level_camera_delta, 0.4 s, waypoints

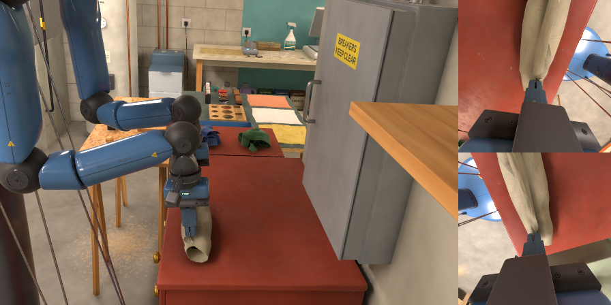R -54 545 800, 10 99 1, 99 -10 -1, 2. L -64 545 996, 10 99 0, -99 10 -11, 2. Base. Camera 1530, 2 40 92, 100 -6 0

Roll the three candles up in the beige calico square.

R495504499500503497498 L496504500501497496498 B500500500
